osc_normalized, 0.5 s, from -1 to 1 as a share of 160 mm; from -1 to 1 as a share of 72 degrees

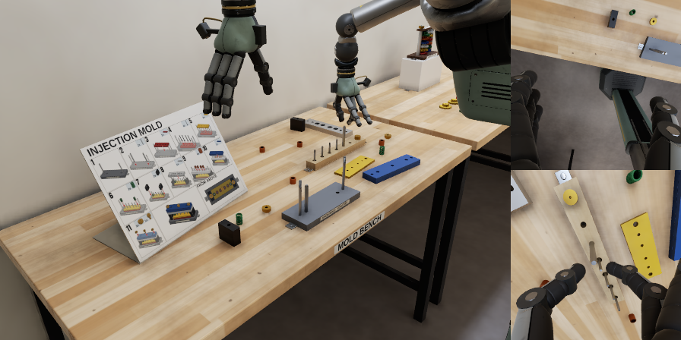R 581 -345 128, -6 3 -100, -91 42 7, 24, tips 0 -22 145, 23 99 132, 0 20 147, -23 103 129. L 438 349 413, 0 0 -100, 0 -100 0, 126, tips 0 76 145, 23 -74 147, 0 -74 147, -23 -74 147. Base. Camera -83 949 655, 57 -69 -45, -78 -62 -4

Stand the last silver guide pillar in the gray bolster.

[0.012, 0.009, -0.097, 0.000, 0.000, 0.000, 0.62, 0.000, 0.000, 0.000, 0.000, 0.000, 0.000, 0.000, 0.000, 0.000, 0.000, 0.000, 0.000, 0.000, 0.000, 0.000, 0.000, 0.000, 0.000, -1.00, 0.000, 0.000, 0.000, 0.000, 0.000, 0.000, 0.000, 0.000, 0.000, 0.000, 0.000, 0.000, 0.000, 0.000, 0.000]
